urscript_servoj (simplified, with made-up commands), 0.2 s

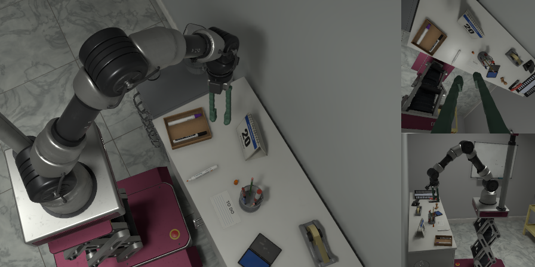R joints -7 34 8 101 -25 60 -20, 518 36 355, -12 -33 -93, 78 -62 12, 24. Torso joints 347. Camera 330 -436 1561, 9 35 -93, 94 -35 -4
servoj([-0.1298, 0.5901, 0.1482, 1.7603, -0.4445, 1.0465, -0.3423])
rq_move(190)
set_torso([0.347])

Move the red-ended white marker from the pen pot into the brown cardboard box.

servoj([-0.1076, 0.6593, 0.1224, 1.7735, -0.5567, 0.9832, -0.4413])
